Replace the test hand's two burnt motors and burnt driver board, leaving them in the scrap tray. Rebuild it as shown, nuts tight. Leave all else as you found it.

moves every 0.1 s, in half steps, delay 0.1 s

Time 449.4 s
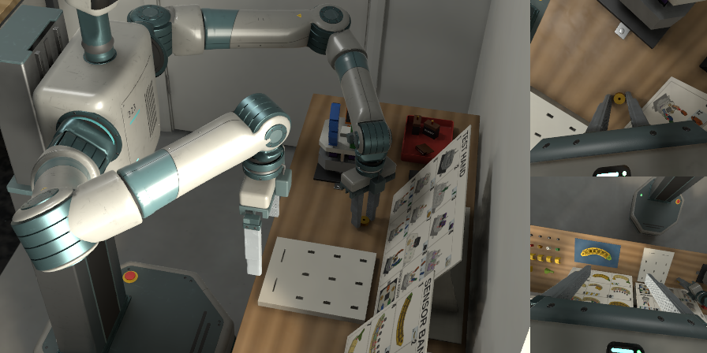C543 R497761483500600500523500597128e422709445 L558860588499600500585501553034e537771668

hold
hold
L499498502498500499466
hold
hold
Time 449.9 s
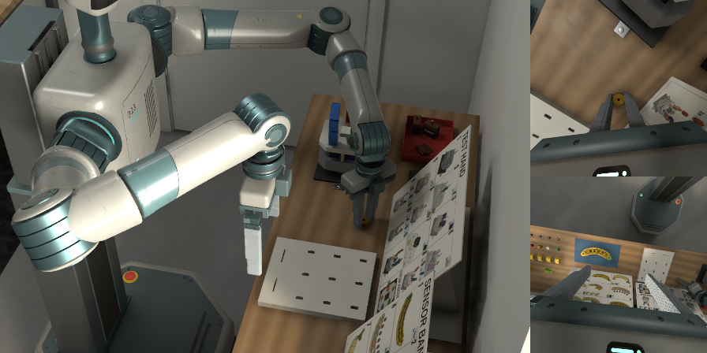C543 R497761483500600500523500597128e422709445 L558860588500600500585500553026e537771668

hold
L499484502500498500500
L497456503
L495422506500496500500
L491394514500494500500
L483380523500488500500
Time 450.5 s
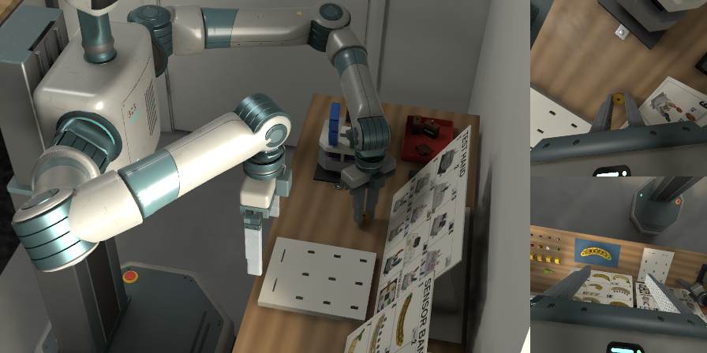C543 R497761483500600500523500597128e422709445 L558853588500600500584500554026e537766670

L479372532502482501500e494426532
L474374541502476501500e489424543
L471376549502472501500
L467380558500468500500
L464386567502462501500
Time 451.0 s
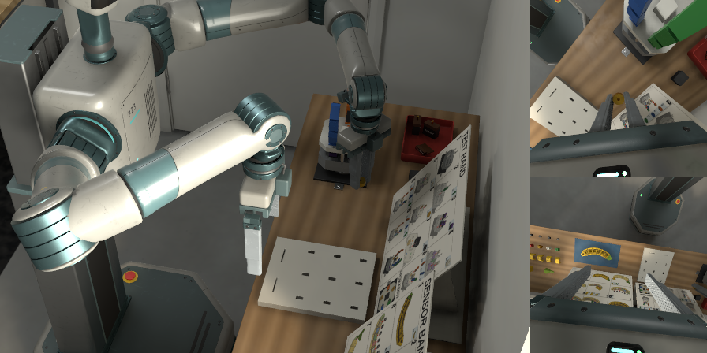C543 R497761483500600500523500597128e422708445 L554827595501600500575500566026e535751680

L464392574500458503500
L464398580500456503500e467446569
L464404582500454503500e462448576
L467412585502454501500e459454576
L470424588502454501500e458464574
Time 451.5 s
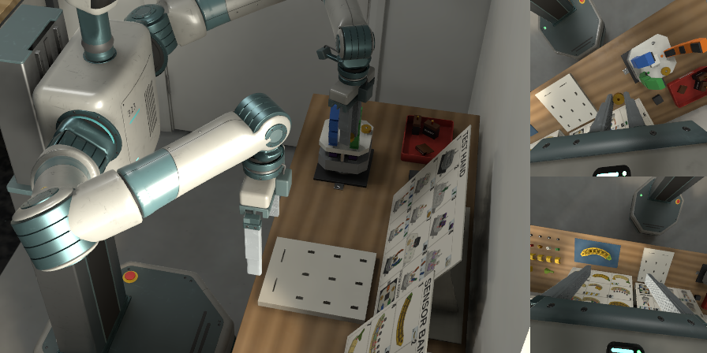C543 R497761483500600500523500597128e422708445 L547805611501600500552500586026e527739696

L475434589502452501500e456472573
L479446590500452500500e454478573
L482456589499452502500
L486474591500454500500
L489492590502454501500
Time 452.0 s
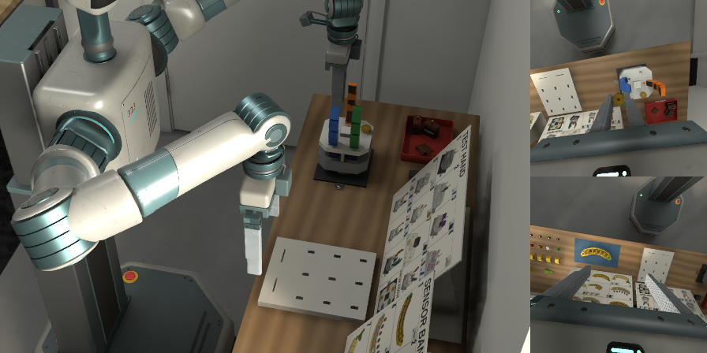C543 R497761483500600500523500597128e422708445 L542793629501600499520501598026e517735712

L494518584502456501500
L496548576502460501500
L497578566500466500500
L499604551500474500500e476550540
L500618537500482500500e484552531
